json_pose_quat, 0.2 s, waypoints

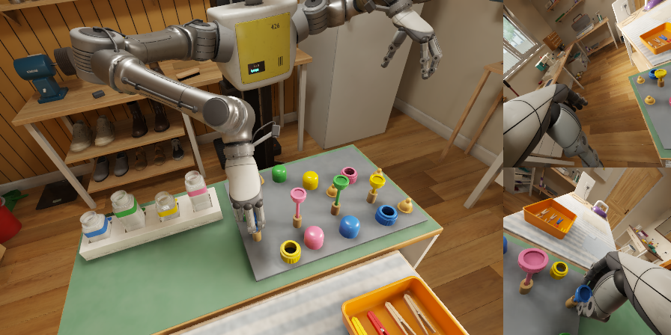R 678 -324 934, 0 0 -100, 94 -35 0, 31, tips 14 26 134, 26 73 135, 7 73 136, -11 43 72. L 530 242 1096, 0 0 -100, -96 -29 0, 104, tips 9 10 133, 25 -112 135, 7 -113 135, -11 -113 131. Base. Camera 1024 -445 1413, -70 26 -66, 42 90 -9
{"right": {"position": [0.678, -0.324, 0.934], "rotation": [0.002, 0.822, 0.569, 0.000], "gripper": 0.031, "thumb": [0.014, 0.026, 0.134], "index": [0.026, 0.073, 0.135], "middle": [0.007, 0.073, 0.136], "ring": [-0.011, 0.043, 0.072]}, "left": {"position": [0.530, 0.242, 1.096], "rotation": [0.001, -0.803, 0.596, 0.000], "gripper": 0.104, "thumb": [0.009, 0.010, 0.133], "index": [0.025, -0.112, 0.135], "middle": [0.007, -0.113, 0.135], "ring": [-0.011, -0.113, 0.131]}, "base": [0.000, 0.000, 0.000]}

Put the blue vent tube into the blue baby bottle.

{"right": {"position": [0.678, -0.324, 0.937], "gripper": 0.014, "thumb": [0.016, 0.039, 0.131], "index": [0.025, 0.068, 0.134], "middle": [0.007, 0.068, 0.133], "ring": [-0.011, 0.043, 0.069]}}
